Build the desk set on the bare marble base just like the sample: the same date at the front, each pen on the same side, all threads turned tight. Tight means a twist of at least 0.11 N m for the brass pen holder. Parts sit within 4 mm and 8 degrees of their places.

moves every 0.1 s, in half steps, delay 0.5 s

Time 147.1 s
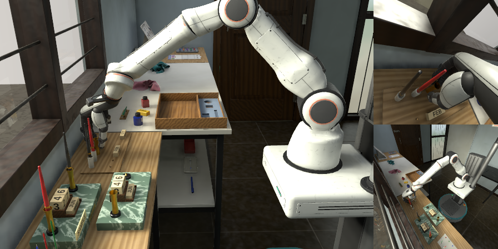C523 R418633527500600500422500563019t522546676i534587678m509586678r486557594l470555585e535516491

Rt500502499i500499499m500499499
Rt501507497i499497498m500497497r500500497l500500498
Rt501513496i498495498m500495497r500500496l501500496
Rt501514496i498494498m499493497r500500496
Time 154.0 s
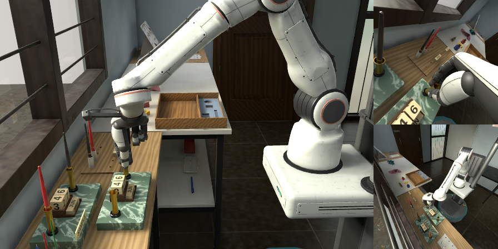C523 R452625480501600501472500596002t526554676i531581679m508572678r486559588l469558579e550504468

Rt500497499i503503500m496501500
Rt491493500i511498500m497510500
Rt482493500i515491500m501517500
Rt480497500i512486500m506518500
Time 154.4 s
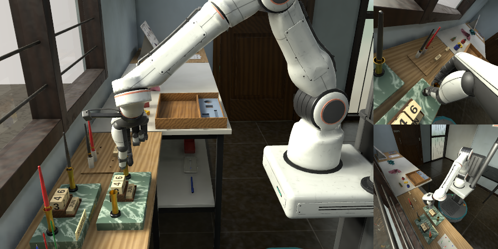C523 R452626480501600501472500596000t534556677i525585678m508566678r486559588l469558579e550504468

Rt487502500i505488500m507510500
Rt497508499i498491499m505500499
Rt503513498i493492498m503493498
Rt505513497i493493497m502492497
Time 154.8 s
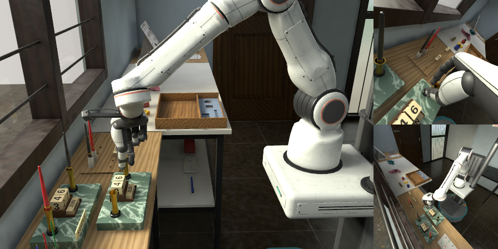C523 R452626479501600501472500596006t530551676i532587678m503570678r486559588l469558579e550504468

Rt507510498i496498499m500491497
Rt508510497i497499498m498491497
Rt509510497i497499498m497490498
Rt509511496i495498497m496490498
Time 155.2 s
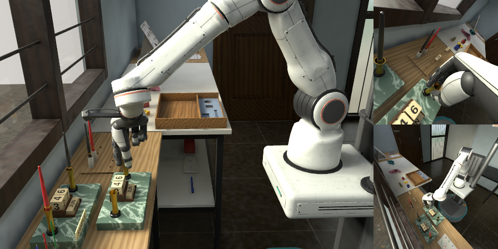C523 R452626479501600501472500596002t515554676i539572678m510582677r486559588l469558579e550504468

Rt509512496i494497497m497489499
Rt508514496i493496497m498490499
Rt506514496i494493497m500492500
Rt505515496i495492496m501494500
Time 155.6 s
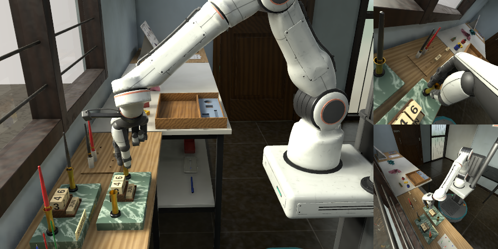C523 R452626479501600501472500596002t517554676i535575678m512580678r486559588l469558579e550504468

Ri496491497
R500498500t505503500i497503500m498497500
Rt506500499i499506499m496497500
Rt504498499i501505499m496499500
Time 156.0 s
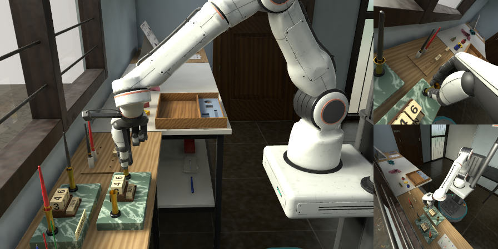C523 R452626479501600501472500596001t527554676i529583679m508570678r486559588l469558579e550504468

Rt495494500i508501500m497506500
Rt485492500i513493501m500515500
Rt480496500i514487500m504518500
Rt484500500i508487500m506513500
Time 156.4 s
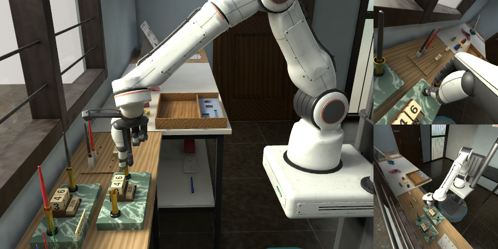C523 R452626480501600501472500596000t534556677i524585679m507565678r486559588l469558579e550504468

Rt493505499i501490499m506504499
Rt501511498i495492498m504495498
Rt504514498i493492498m502492498
Rt506511498i496498499m500490497
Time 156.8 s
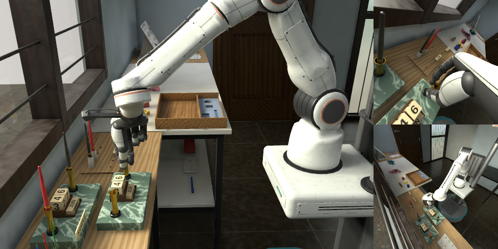C523 R452626479501600501472500596008t526550676i536584679m504575678r486559588l469558579e550504468

Rt507510498i497499499
Rt508510497i497499498m497490497
Rt509511496i495498498m497490498
Rt509512496i494498497m497489498
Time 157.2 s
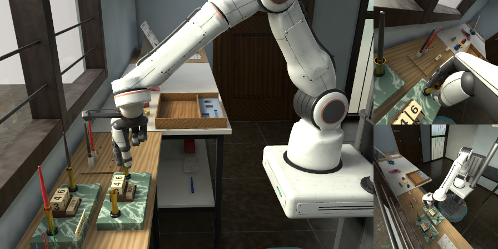C523 R452626479501600501472500596001t515554675i538571677m511581677r486559588l469558579e550504468

Rt509513496i493496497m498489499
Rt507514496i493494497m499491500
Rt505515496i494492496m500493500
Rm501495500
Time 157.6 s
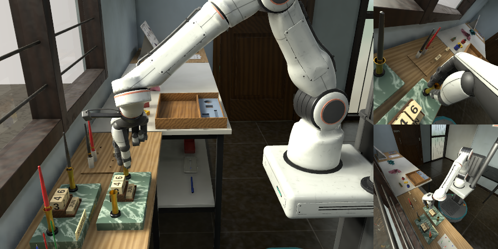C523 R452626479501600501472500596002t519554676i535576678m511579678r486559588l469558579e550504468

Rt504503499i497502499m499497500
Rt505500500i499505500m496496500
Ri499505500m496497500
Rt499496500i505502500m497503500
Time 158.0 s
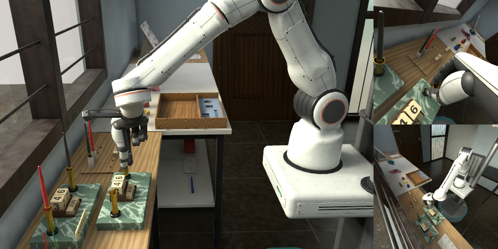C523 R452626480501600501472500596000t530555676i527583679m508568678r486559588l469558579e550504468

Rt489493500i512496500m498512500
Rt481494500i515489500m502518500
Rt481498500i510486500m506517500
Rt489503499i503489499m507508499
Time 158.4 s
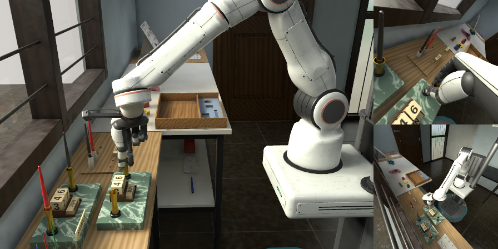C523 R452626479501600501472500596000t536556676i524587678m505564678r486559588l469558579e550504468

Rt498509498i497492498m505498498
Rt504513498i494493498m503492498
Rt507511498i495497499m501490497
hold
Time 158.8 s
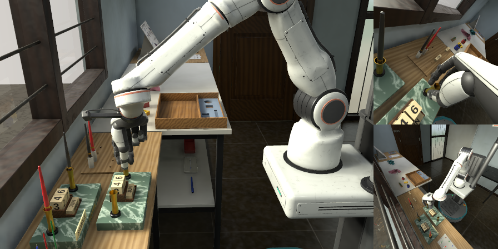C523 R452626479501600501472500596009t521550676i539581679m505578678r486559588l469558579e550504468

Rt507510497i497499499m497491497
Rt508511496i496498498m496490498
Rt510511496i495498497m496489498
R502500502t510512496i494497497m498489499
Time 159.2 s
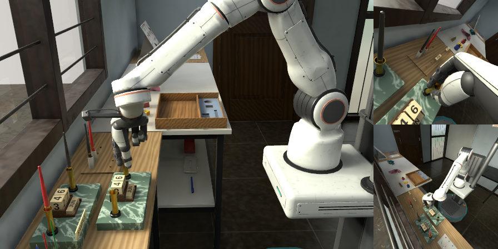C523 R452626479501600501472500596000t515555676i537572678m512581677r486559588l469558579e550504468

Rt508514496i493496497m499490499
Rt506515496i493494497m500492500
Ri495492497
Rt505504500i496501500m500496501
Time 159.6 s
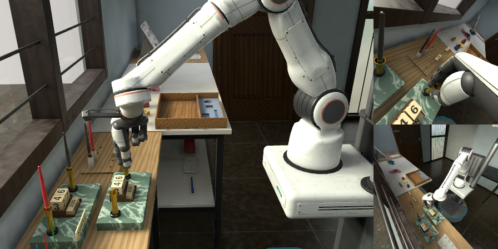C523 R452626479501600501472500596002t519554676i535576678m510578678r486559588l469558579e550504468

Rt505502500i498504500m498496501
Rt506500499i499506499m496496500
Rt502498499i502504499m496500499
Rt493493500i509499500m496508499
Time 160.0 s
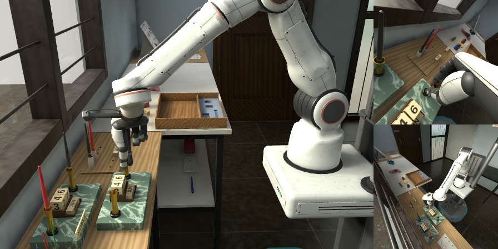C523 R452626480501600501472500596000t531555676i526583678m508567678r486559588l469558579e550504468

Rt483493500i514492500m501517500
Rt479496500i513486500m505519500
Rt485501500i507487500m507512500
Rt495507499i499491499m505502499
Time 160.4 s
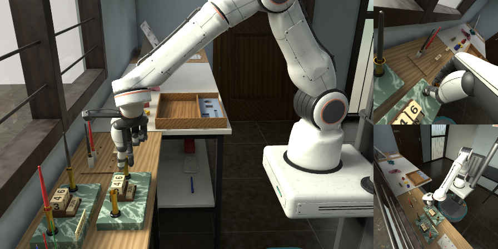C523 R452626480501600501472500596000t537556676i524588678m505563678r486559588l469558579e550504468

Rt502512498i494492498m503493498
Rt505513497i493493498m502491498
Rt507510498i496498499m500491497
Rt508510497i497499499
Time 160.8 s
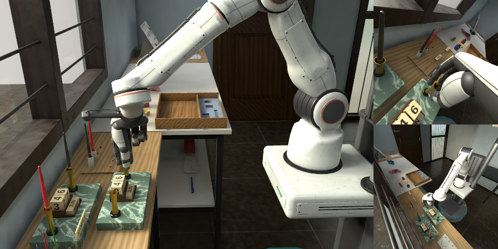C523 R452626479501600501472500596010t517549676i541578678m507582678r486559588l469558579e550504468

Rt508511497i497499498m497491497
Rt509511496i495498497m497490498
Rt510512496i494497497m497490499
Rt509513496i493496497m498490499
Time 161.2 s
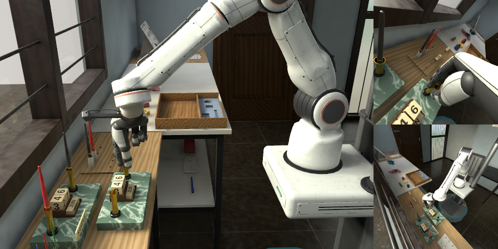C523 R452626479501600501472500596001t515554676i536572678m512580677r486559588l469558579e550504468

Rt507514496i494494497m499492500
Rt505515497i495492497m501494501
Ri496491497m501496501
Rt504503499i497502499m499496500
